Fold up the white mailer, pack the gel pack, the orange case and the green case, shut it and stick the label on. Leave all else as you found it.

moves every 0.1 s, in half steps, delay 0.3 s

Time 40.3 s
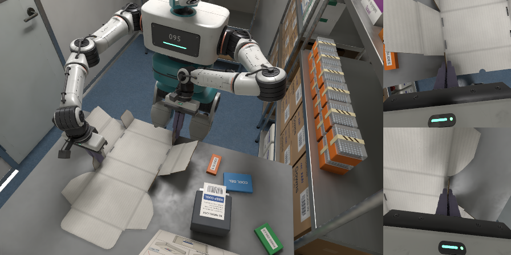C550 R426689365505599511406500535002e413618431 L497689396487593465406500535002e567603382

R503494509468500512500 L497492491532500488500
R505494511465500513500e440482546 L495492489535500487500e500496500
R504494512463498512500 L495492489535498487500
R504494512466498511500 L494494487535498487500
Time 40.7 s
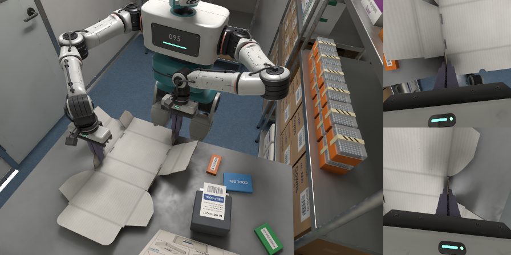C550 R427688365497600494407499536002e402616438 L497688395494598482406500535002e569602383

R506496513466498511500 L494494487535500487500
R506496513465498513500 L494494487535498487500
R507498514467498514500 L493496488535498487500
R506500513467498514500 L494498487535498487500
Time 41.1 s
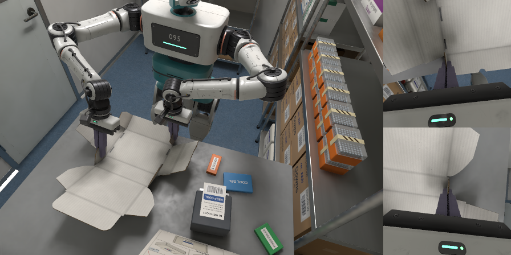C550 R428686367488595470407500536002e390613447 L496686393503600506407500536002e567603382

R507500512468498512500 L494498487535498487500
R506502513468498512500 L493500486532500488500
R506502513465498513500e499526504 L493500486533500486500
R506504509 L495502489520498492500
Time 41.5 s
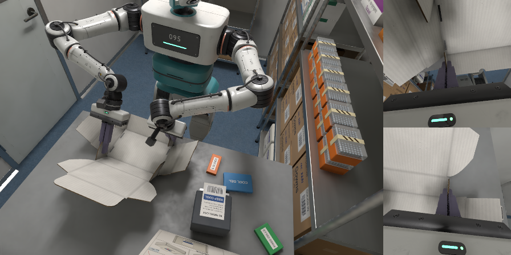C550 R429685371478579442407500536002e385615453 L495685390514592537406500535002e559609381

R502504497509498497500 L500502500491498503500
R498504489531498490500 L503502509468498512500
R497506486538500487500 L503502509463498516500
R497506486538500487500 L503504509464500514500e555460503
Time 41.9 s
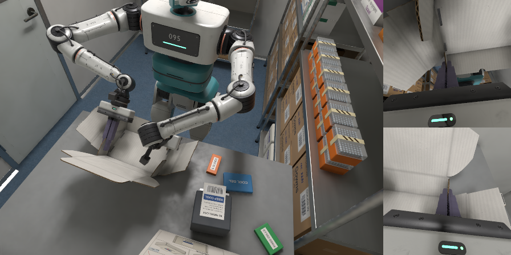C550 R429685373473565429407500536002e384620454 L494685388521582553407500536002e547615381

R499506487535500487500 L502504511464500514500
R499506490528498490518 L502504508471498512500
R502504494514498493500
L498500499496500502500
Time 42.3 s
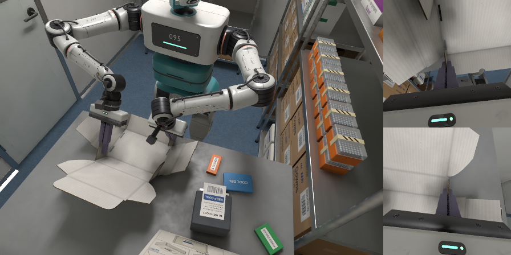C550 R428685370480584450407500536002e386614452 L495685390511595528407500536002e560608381

hold
R503502499
hold
R498500496506500499500
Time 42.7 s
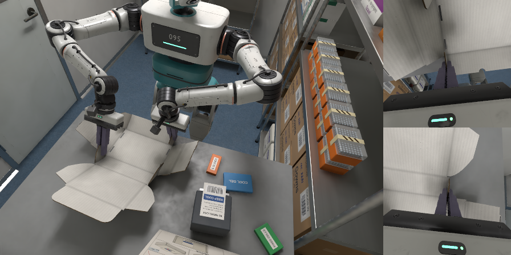C550 R428686369485590458406500535016e387613450 L495685391507598519406500535002e564604381

R496498492518500495500
R496498488527500492500e523490477
R496498488529500488500e532492471
R496500488529500488500e537496467
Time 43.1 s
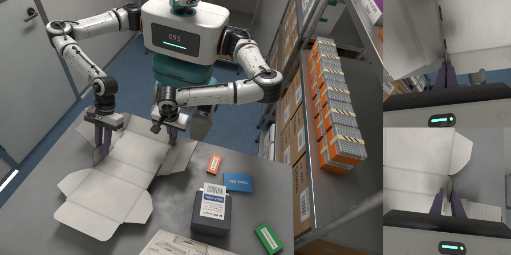C550 R428686369485591461406500535020e388613450 L495685391507598519406500535002e564604382

R495498489529500488500 L500502500
R496494488529500488500
R495500489530500491500
R494500487527500492500
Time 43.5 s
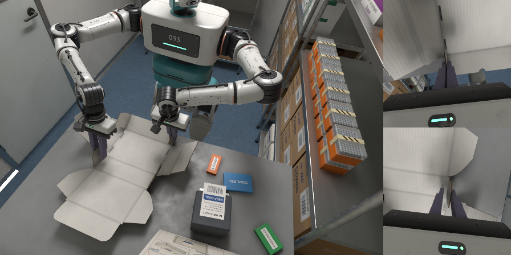C550 R427686366492598480406500535020e394612444 L495685391507598518406500535002e564605382

R496500488523500491500
R494500491522500493500
R496500495515502496500
R499498497506502499500
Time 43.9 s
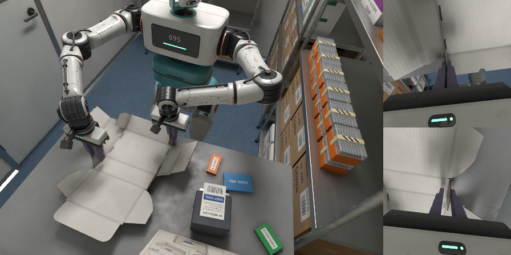C550 R427685363502600504406500535020e407614435 L495685391507598518406500535002e564605382

hold
R497500498499500502480 L500500500500500500522
hold
R498500499500500500500 L500500500
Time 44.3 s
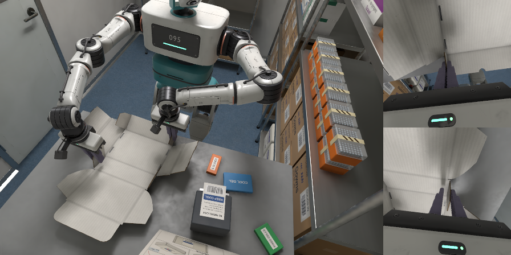C550 R426685363505599513406500535020e420616429 L495685391507598519406500535002e564605382

hold
hold
hold
hold
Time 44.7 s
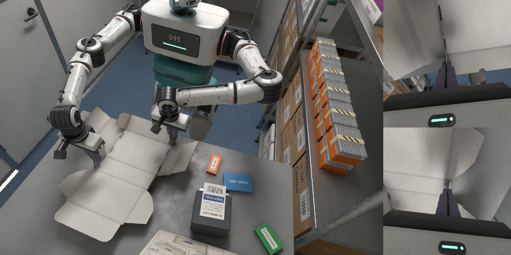C550 R426685362505599513406500535002e420616429 L495685391507598518406500535012e564605382

R498498499493500503500 L499484497
R501494503484500506500e429478530 L498458492e500494500
R501494510478500507500 L496438488e499468504
R503494514476500508500 L495428482494500501500
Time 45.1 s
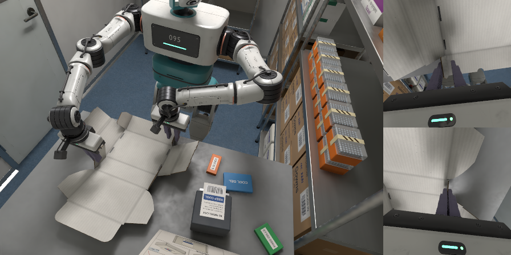C550 R426685362505599513406500535002e420616429 L495685391507598519406500535024e564605382

R506492516473500508500 L494418477485500504521
R507492514472500510500 L498428463481500507500
R509492516471500512500 L504448447481500507540
R509492516468498512500 L508472438484500506540
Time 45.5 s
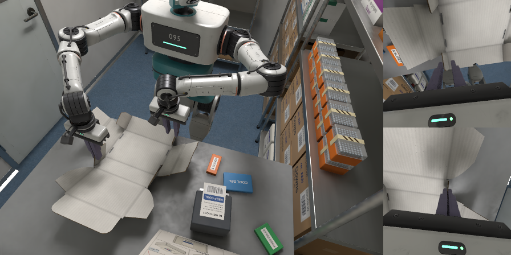C550 R426683364498600495406500535002e404611436 L494671388506599515406500535024e565599383

R508494517469498510500e464482536 L511490433485500504540
R506494516471498512500 L510500432485500504535
R506498516471500512500 L510502432484500506540e517498504
R506500516468500512500 L512504431484500506527
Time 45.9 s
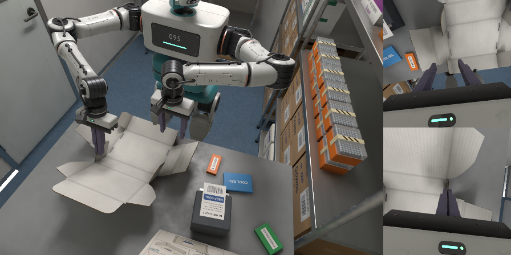C550 R428682368489595472407500535002e392608446 L495661376501600502406500535074e569593384

R506498516468500512500 L513502434484500506500
R508500517469500513500 L508502452488500504500
R506502516469500513500
R506502516468498512500 L499500497
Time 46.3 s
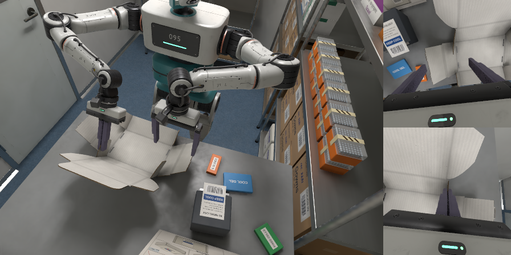C550 R429681371481585450406500535002e387606452 L498662361496600491406500535127e573593385

R504502515468498512500e497522501
R503502509477500509500
R503500502
hold
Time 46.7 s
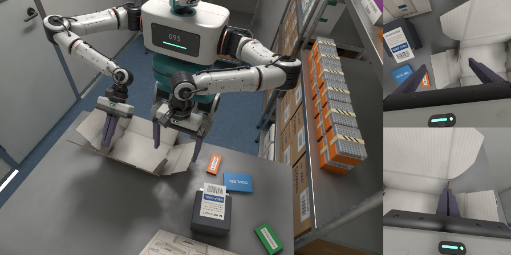C550 R431681375475569432406500535002e385610454 L498662357495599487407500535127e574594385

hold
hold
hold
hold
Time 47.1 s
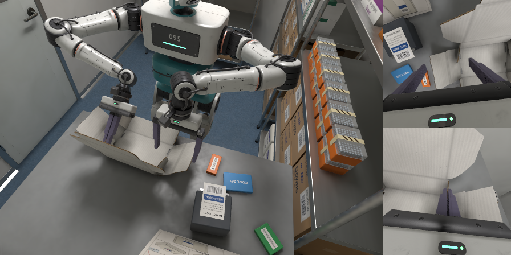C550 R431681376473564428406500535002e385612453 L498662357495599487406500535127e574594385

R497500501
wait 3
R501502506484500506500
R503506514471500512500 L500508500
R508508517465500513500 L503540499
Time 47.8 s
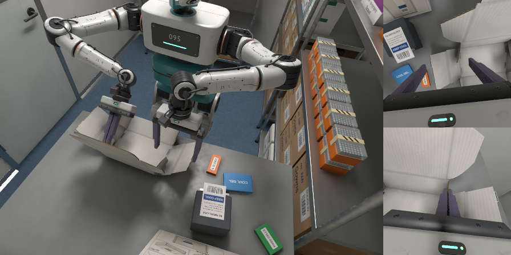C550 R431681376473564428406500535002e385612453 L498662357495599487406500535127e574594385

R507508514468500512500e521542480 L504576498
R506506509480500508500e514526486 L501592498
L496594499
L494594501e491536492
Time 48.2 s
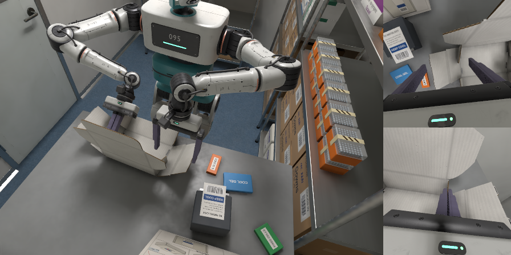C550 R431682378469549418406500535002e386619452 L498665357495599487407500536127e574596385

R500500500 L494584501499500502476e490530493
L483534508
L468482512500500500460
L456468516500500500460
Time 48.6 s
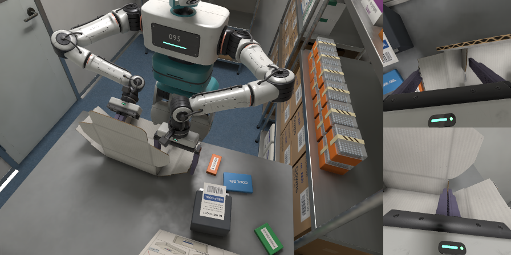C550 R432682379468540414406500535002e388622450 L498686357495599487406500535127e573604383

L454482518500500500460
L457496517500500500460
L465502513500500500475
L481504507
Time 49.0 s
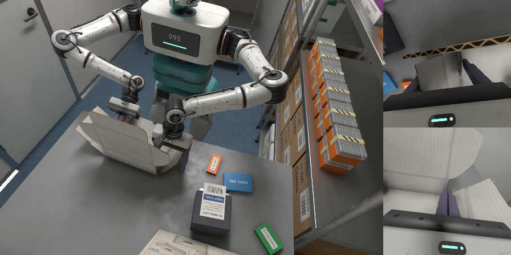C550 R432682379467541415407500536002e388622450 L492687359495599487406500535085e568605382

L493502503
hold
L500500500500500500460
hold
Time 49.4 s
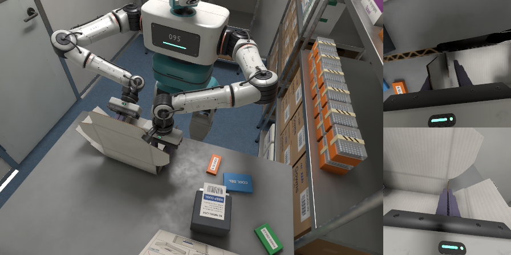C550 R432682379468541414406500535002e388622450 L485687362495599487406500535040e561605381

hold
hold
R500500500497500501518
hold
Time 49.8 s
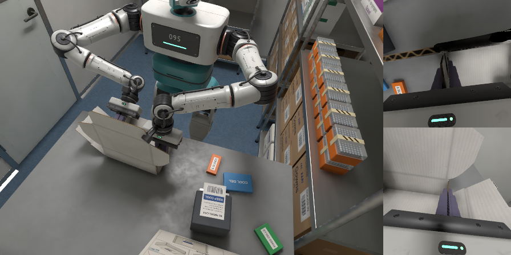C550 R432682379467541415407500536002e388622450 L485687362495599487406500535005e561605381

hold
R500500500
R500498500503500499500
R501488506515500496500
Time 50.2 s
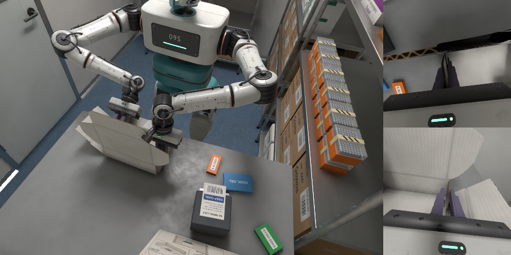C550 R432682379467540414407500536020e388623450 L485687362495599487406500535005e561605381

R502476511526500491500
R506472516532500488500e483442518 Le500498500
R506472516535500487500
R507472514535500487500
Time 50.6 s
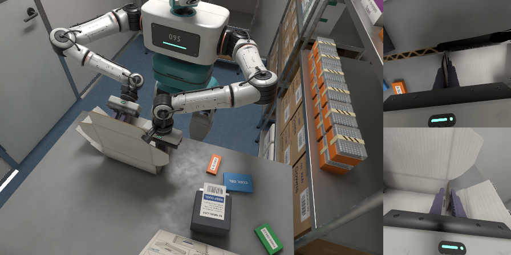C550 R432681380468547417407500536020e387621451 L485687362495599487406500535005e561605381

R504474515533500486500
R506474516532500488500
R504472515534500489500
R506472516535500487500e503462507
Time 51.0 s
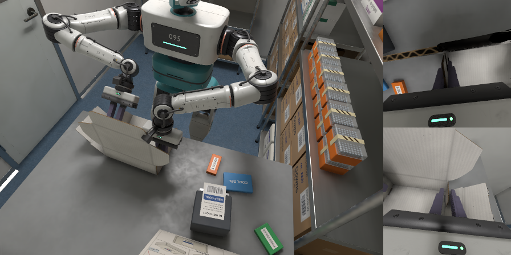C550 R434674383474569432407500535020e384609455 L485687362495599487406500535005e561605381

R505472518532498488500e502466508
R498470525524486497500
R488466535515474503500
R483464539510468507500
